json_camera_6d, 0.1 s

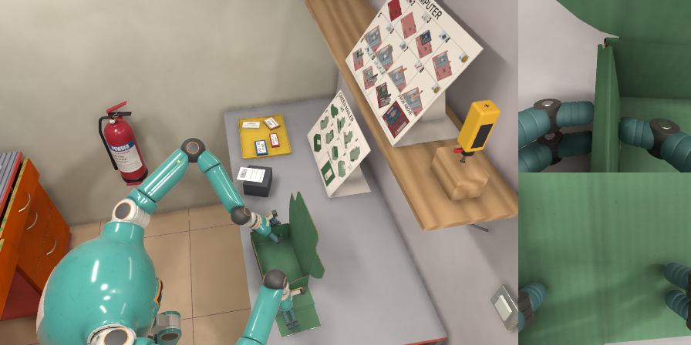R 103 487 1435, 23 64 73, 25 69 -68, 91, tips 0 -55 145, 12 53 147, -12 55 146. L 88 245 1648, 67 37 65, 25 70 -67, 14, tips 0 17 130, 12 -14 131, -12 -14 130. Base. Camera 1404, -5 -68 -73
{"right": {"position": [0.103, 0.487, 1.435], "rotation": [0.942, -0.336, 0.006, 0.250, 0.686, -0.683], "gripper": 0.091, "thumb": [0.000, -0.055, 0.145], "index": [0.012, 0.053, 0.147], "middle": [-0.012, 0.055, 0.146]}, "left": {"position": [0.088, 0.245, 1.648], "rotation": [0.700, -0.608, -0.375, 0.253, 0.702, -0.666], "gripper": 0.014, "thumb": [0.000, 0.017, 0.130], "index": [0.012, -0.014, 0.131], "middle": [-0.012, -0.014, 0.130]}, "base": [0.000, 0.000, 0.000]}

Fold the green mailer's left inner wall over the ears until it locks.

{"right": {"position": [0.104, 0.497, 1.444], "rotation": [0.942, -0.335, 0.013, 0.254, 0.689, -0.679], "gripper": 0.088, "thumb": [0.000, -0.054, 0.146], "index": [0.012, 0.053, 0.147], "middle": [-0.012, 0.050, 0.148]}, "left": {"position": [0.094, 0.242, 1.648], "rotation": [0.648, -0.639, -0.415, 0.262, 0.698, -0.667], "gripper": 0.013, "thumb": [0.000, 0.016, 0.130], "index": [0.012, -0.014, 0.131], "middle": [-0.012, -0.014, 0.130]}, "base": [0.000, 0.000, 0.001]}
